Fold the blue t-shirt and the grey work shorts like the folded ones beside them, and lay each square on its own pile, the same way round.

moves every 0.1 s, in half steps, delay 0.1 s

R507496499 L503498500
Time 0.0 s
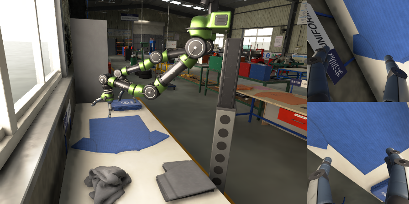C516 R447619669501600500405501532126t500425646i512574647m488574647e508526664 L410618599455588515583548472126t500575645i512426647m488426647e503572568

B501498502
B502492506
B504483513
B507475519
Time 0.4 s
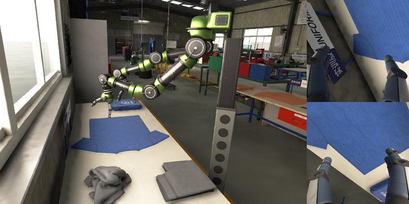C516 R445619668501600500405501530126t500425646i512574647m488574647e507527666 L410618598454588515584548474126t500575645i512426647m488426647e503572570

B510467525
B512460531
B514453536
B516448540
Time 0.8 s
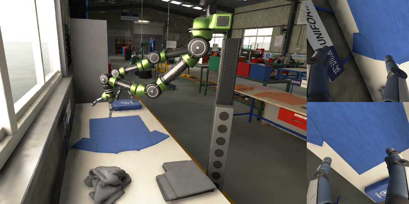C516 R440619673501600500402501522126t500425646i512574647m488574647e502527675 L411618600453588510586548481126t500575645i512426647m488426647e506572579

B518443544
B520440548
R507498502 B521437550
B521434552
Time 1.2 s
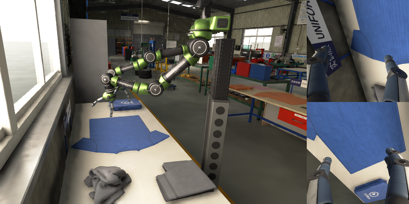C516 R430619676501600500400501508126t500425646i512574647m488574647e491527687 L412618600452588504588548494126t500575645i512426647m488426647e509572593

B521433553
B522433553
B521434551
B520436550
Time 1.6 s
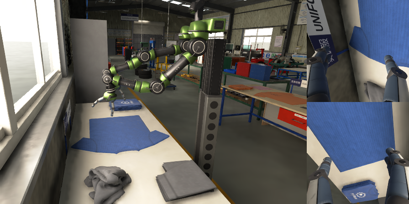C516 R418619679501600500400501492126t500425646i512574647m488574647e477527699 L412618601452588496587548507126t500575645i512426647m488426647e509572609

B519440547
B518444544
B516449541
B514454537
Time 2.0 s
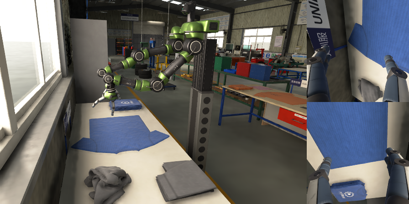C516 R408619680501600500402501478126t500425646i512574647m488574647e464527707 L413618601453588489586548519126t500575645i512426647m488426647e508572622

B512460531
B510467525
B507475519
B505484513
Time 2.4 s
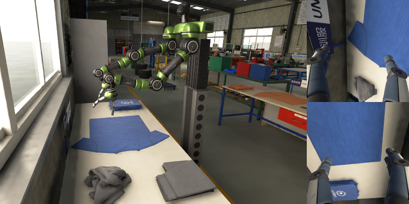C516 R402619680501600500404501470126t500425646i512574647m488574647e455527711 L413618602454588486584548526126t500575645i512426647m488426647e507572630

B502492507
hold
hold
hold
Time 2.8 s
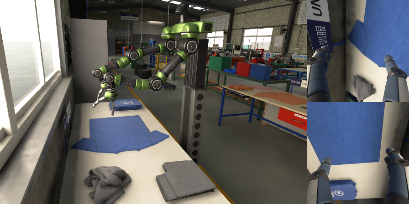C516 R401619679501600500405501469126t500425646i512574647m488574647e454527712 L414618601454588485584548527126t500575645i512426647m488426647e506572631

hold
hold
hold
R505498506
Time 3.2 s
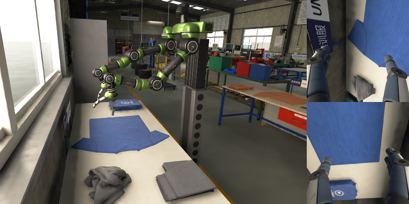C516 R402619679501600501405501469126t500425646i512574647m488574647e454527712 L414618601454588485584548527126t500575645i512426647m488426647e506572631

R501500507500504503500
R493504514502508506500
R482510522505514512500
R471518534507520515500e511552522
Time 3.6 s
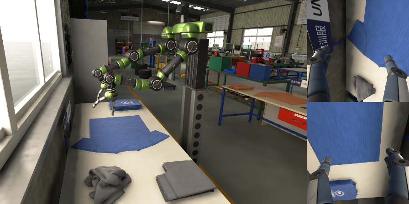C516 R399620680498600502404499473126t500425646i512574647m488574647e454530713 L414618601454588485584548527126t500575645i512426647m488426647e506572631

R463524546509528521500e510564528
R457528558510534525500e514584535
R455528571512540527500e521586545
R457528580511546530500e526590551
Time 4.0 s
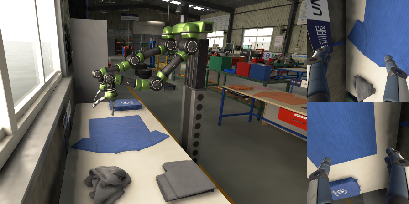C516 R392625688487599508401488489126t500425646i512574647m488574647e457542718 L413618601454588485584548527126t500575645i512426647m488426647e506572631

R460526590511552532500
R466520598512556534500
R477516604511558535500
R488510608511560535500
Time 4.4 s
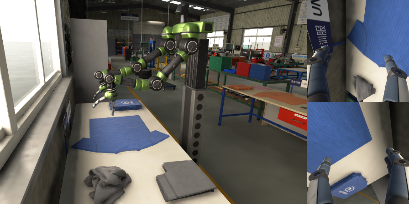C516 R385629703475595521406471516126t500425646i512574647m488574647e463558727 L414618601454588485584548527126t500575645i512426647m488426647e506572631

R501506611510562534500
R512500609508562532500
R523496603506558529500
R532492595503554526500
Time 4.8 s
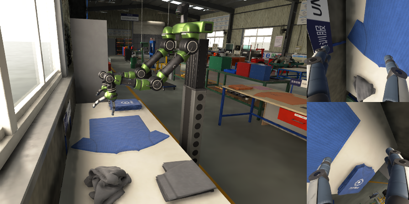C516 R385629720468588535423454544126t500425646i512574647m488574647e473572736 L414618601454588485584548527126t500575645i512426647m488426647e506572631

R536490587502550524500
R540488576502546522500
R538488565501538517500
R534488550500530513500
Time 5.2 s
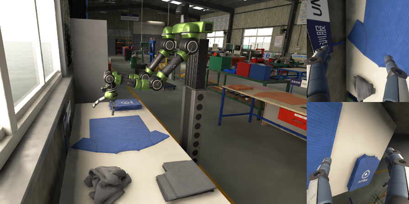C516 R391628733467584544443446561126t500425646i512574647m488574647e482581742 L414618601454588485584548527126t500575645i512426647m488426647e506572631

R525490537500522510500
R516494523
hold
hold
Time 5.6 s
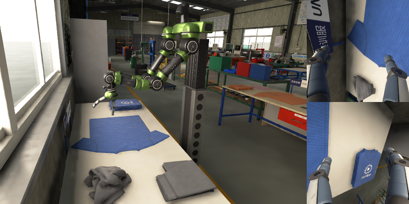C516 R394627738468583547451444566126t500425646i512574647m488574647e486584744 L414618601454588485584548527126t500575645i512426647m488426647e506572631

R503498500500502500500
hold
hold
hold
R503498500
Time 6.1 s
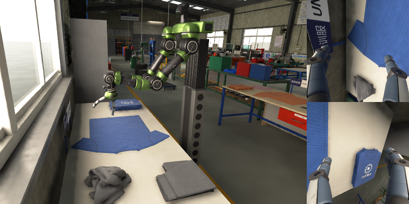C516 R394627738469582547452443567126t500425646i512574647m488574647e486584744 L414618601454588485584548527126t500575645i512426647m488426647e506572631

hold
R506496501
hold
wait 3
R508502504498504501500t500506500i500494500m500494500 L510506497498492501500t500493500i500507500m500507500
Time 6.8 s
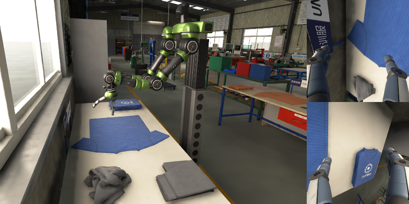C516 R394626738469582547451443567126t500425646i512574647m488574647e487584744 L414618601454588485584548527126t500575645i512426647m488426647e506572631

R514506507500508503500t500512500i500488500m500488500 L516514492498486504500t500488500i500512500m500512500
R519510510498512504500t500511500i500489500m500489500 L524520488497478505500t500488500i500511500m500511500
R520512512497516505500t500511499i500490499m500490499 L527524486496476508500t500489500i500511500m500511500
R523512512497516505500t500511500i500489500m500489500 L533526486496472508500t500489500i500511500m500511500
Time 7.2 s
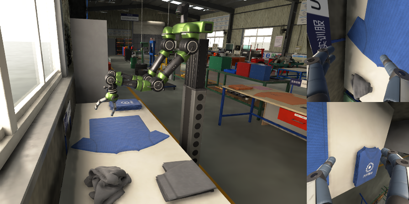C516 R396628739470582548456443570105t500438646i512560647m488560647e489586745 L416621600454586480579550534105t500561646i512439647m488439647e510575632

R524514514495518504500t500511500i500489500m500489500 L533526486496470508500t500489500i500511500m500511500
R524514514495518504500t500512500i500488500m500488500 L535526486496468508500t500489500i500511500m500511500
R524514514495518507500t500511500i500489500m500489500 L538526487496468508500t500489500i500511500m500511500
R527516514495520507500t500511500i500489500m500489500 L543526486498466510500t500489500i500511500m500511500
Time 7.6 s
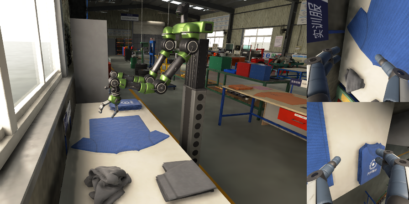C516 R399630741472583549464444574081t500451646i512548647m488548647e492587746 L420625597454584471572554544081t500550646i512451647m488451647e514579633

R530516514495520507500t500511500i500488500m500488500 L545526486499466508500t500489500i500511500m500511500
R531516513494520505500t500512500i500488500m500488500 L549526488499464508500t500489500i500512500m500512500
R534516513494522505500t500504500i500497500m500497500 L552526488499462508500i500507500m500507500
R534516513494522505500t500509498i500493499m500493499 L556526490499462511500t500491498i500507499m500507499
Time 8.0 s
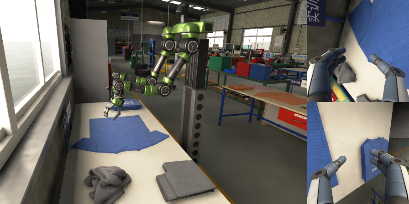C516 R404633743475583549474445579054t500464646i512535647m488535647e496590748 L427629595457582462559557556054t500536646i512465647m488465647e521584635

R534516513494522505500t500504500i500496500m500496500 L558526491499460511500t500497500i500503500m500503500
R534516513494522505500t500504500i500495500m500495500 L562526493500460510500t500492498i500506499m500506499
R536514512494524505500t500511498i500492499m500492499 L564524496502458512500t500481495i500515497m500515497
R537514514492524506500t500501500i500498500m500498500 L568524498503458510500t500496500i500503500m500503500
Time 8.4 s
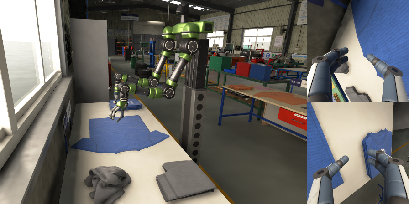C516 R410636745479585549487448584041t500471645i512529646m488529646e503592750 L438634593462579452540561569034t500524644i512474646m488474646e532590638

R539514512492524506500 L570524500503456510500t500506502i500498501m500498501
R540514511491526505500 L572524500503456510500
R539514509491526505500 L575522503505456512500
R542514510491526505500 L576522505505454512500i500498500m500498500
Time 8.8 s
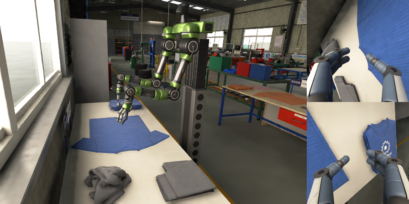C516 R416638747484586548500452588041t500470645i512528647m488528647e509594752 L449638593470578445519561577040t500529646i512472647m488472647e543594641

R540512508489526506500 L577520509506454511500
R543512508489526506500 L580520512507454512500
R542510507489526506500 L580518515509454511500
R542510507490526503500 L582518518509454511500
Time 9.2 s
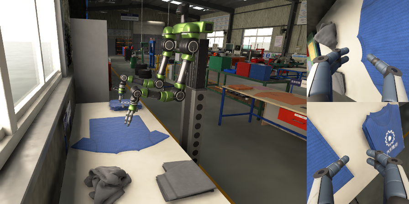C516 R422640748487588545515457589041t500470645i512528647m488528647e516596753 L461641594480579442494558581042t500530646i512471647m488471647e553596645

R544510506490526503500 L583516519509454511500
R542508504488526505500 L583514522510454512500
R542508504488526505500 L582514524512454511500
R544506503488526505500 L581512526512454511500
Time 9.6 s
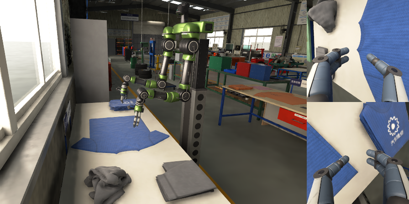C516 R428642749491591541527462589041t500470645i512528647m488528647e521597754 L473643597488581442473553580042t500530646i512471647m488471647e562597649

R543506501487526503500 L579512530513454510500
R543504501487526503500 L578510532515454511500
R541502500487524503500 L576508536515454511500
R541502500487524503500 L575506537515454511500
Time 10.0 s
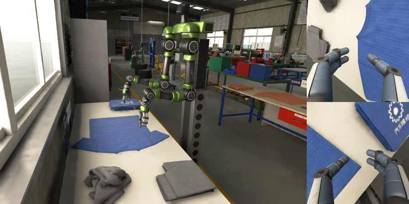C516 R435643749496593535541470586041t500470645i512528647m488528647e530598756 L487646603498585448448544573042t500530646i512471647m488471647e575597655

R540500498487524503500 L573504538515454511500
R540500498487524503500 L570502538516456513500
R539498497487524503500 L567500541517456512500
R539498497487524503500 L566500542517458512500
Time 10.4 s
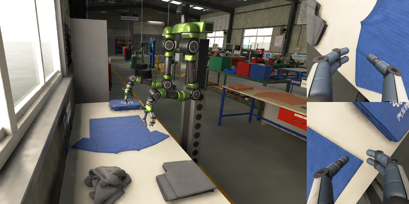C516 R442643748498596529553476582041t500470645i512528647m488528647e537598757 L498646609505589455428534561042t500530646i512471647m488471647e586595660

R537496495487524503500 L561498543517458512500
R537496495487524503500 L558496543517460512500
R535494495487522503500 L556494542517460512500
R535494495487522503500 L551492543519462510500
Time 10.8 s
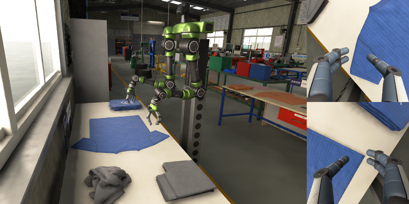C516 R447643747500598522563483575041t500470645i512528647m488528647e543597757 L508646616508594466414524546042t500530646i512471647m488471647e596592665

R533492493487522503500 L548490543519462510500
R533492493486520501500 L546488543519464510500
R531492493486520501500 L543486543517466512500
R529492494486518501500 L539484541517466512500
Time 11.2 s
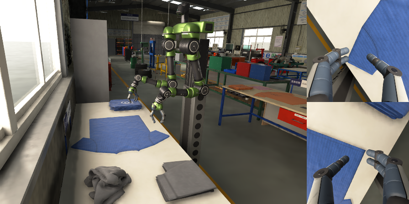C516 R452642746501599514572489569041t500470645i512528647m488528647e549596758 L515645623508597477406515529042t500530646i512471647m488471647e604588670

R528492493488518502500 L535484539517468512500
R525490492488518502500 L532484539519468510500
R525490492488516502500 L531484537518470509500
R523490494488516502500 L526482535518472509500
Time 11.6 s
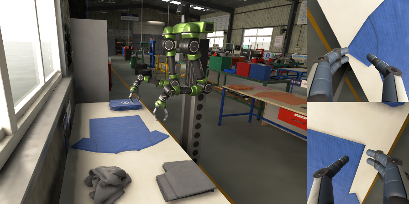C516 R456640745501600508578494563041t500470645i512528647m488528647e553596758 L519642629505599487401507515042t500530646i512471647m488471647e609585673

R522490492488516502500 L524482532516474510500
R521490493490514500500 L521480532515476509500
R518490493491512502500 L519482529515478509500
R512492495 L514486520509484505500
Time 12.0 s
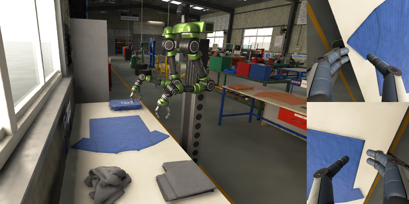C516 R459639744501600502583499556041t500470645i512528647m488528647e559594758 L523639635501600497400501500042t500530646i512471647m488471647e616580677

hold
L503496503503496500500
hold
L500500500
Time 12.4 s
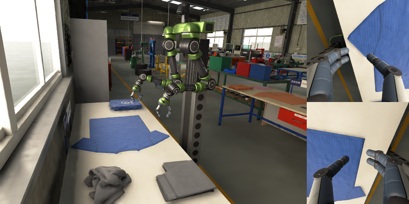C516 R460638743500600500584500554041t500470645i512528647m488528647e560594758 L524638636500600500400500496042t500530646i512471647m488471647e617579678

hold
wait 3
R500502500
hold
hold
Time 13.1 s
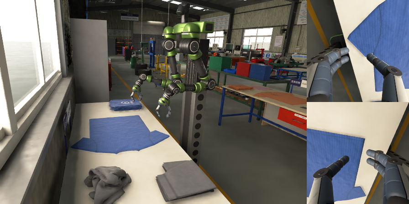C516 R460639743500600500584500554041t500470645i512528647m488528647e560594758 L524638636500600500400500496042t500530646i512471647m488471647e617579678

hold
R500500500 L500500500
R500506500e499508498 L500508500e501508502
R500518500e499518498 L500518500e501518502
R500524500e500526500 L500526500e501524502
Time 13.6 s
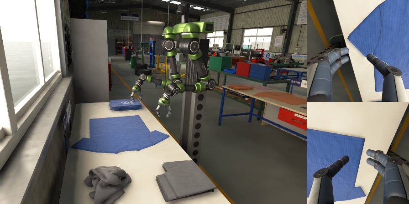C516 R460640743500600500584500554041t500470645i512528647m488528647e560595758 L524639636500600500400500496042t500530646i512471647m488471647e617580678

R500520500e500522500 L500520500e501520502
hold
hold
hold
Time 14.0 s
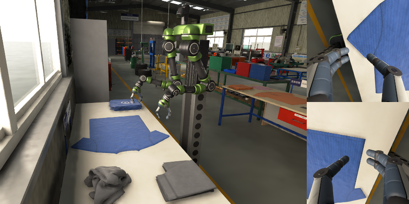C516 R460642743500600500584500554041t500470645i512528647m488528647e560597758 L524642636500600500400500496042t500530646i512471647m488471647e617582678

hold
R500512500 L503508500
R500524500500502500500 L502510499
R500524500
L500504500
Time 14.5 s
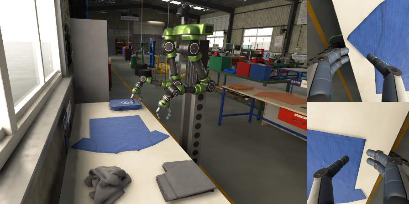C516 R460645743500600500584500554041t500470645i512528647m488528647e560597758 L524643636500600500400500496042t500530646i512471647m488471647e617583679

hold
hold
hold
R502504499 L500504500
R502508499 L500508500
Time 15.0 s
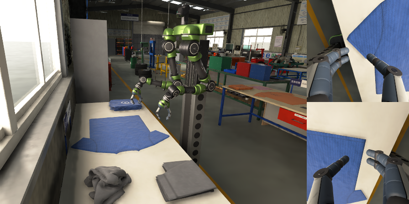C516 R460646743500600500584500553041t500470645i512528647m488528647e560597758 L524643636500600500400500496042t500530646i512471647m488471647e617583678

hold
hold
hold
hold
R501504502 L500504500
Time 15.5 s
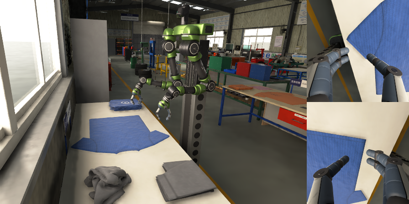C516 R460647743500600500584500553041t500470645i512528647m488528647e561597758 L524644636500600500400500496042t500530646i512471647m488471647e617583678

R501506502 L500506500
hold
hold
hold
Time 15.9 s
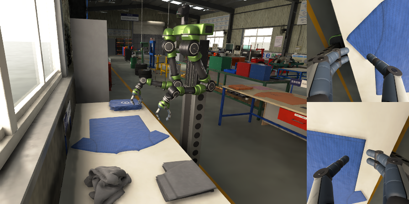C516 R460647743500600500584500553041t500470645i512528647m488528647e561597758 L524645636500600500400500496042t500530646i512471647m488471647e617583678

R500500500
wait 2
R498500501 L500500503 B500501500
R497500505 L498500507 B499504500
R493500511 L496500514 B499507500
R491498518 L494500518 B499510499
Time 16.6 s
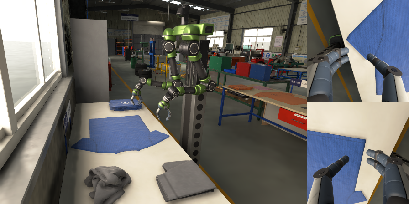C516 R460648743500600500585500553041t500470645i512528647m488528647e561597756 L524645636500600500400500496042t500530646i512471647m488471647e618583675

R489498522500498500500 L492502522 B499512499
R488498526 L488502526 B498513499
R486500527 L487500529 B498513499
R484500528 L487498529 B498512499
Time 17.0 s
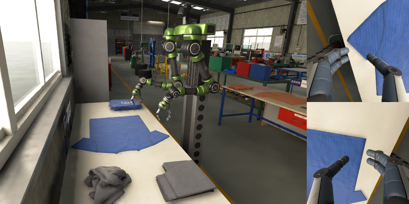C516 R461647742500600500584500554041t500470645i512528647m488528647e561598749 L525645635501600500400501496042t500530646i512471647m488471647e624583662

R486500527 L489498527 B499510499
R489500522 L489500522 B499507500
L493500516500498500500 B499504500
hold
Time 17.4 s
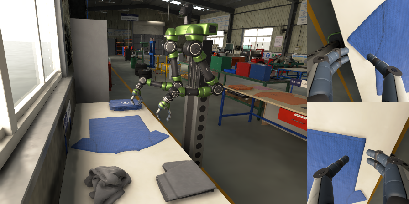C516 R461647742500600500584500554041t500470645i512528647m488528647e561598746 L525645635500600500400500496042t500530646i512471647m488471647e626583653

hold
R500500503
hold
hold
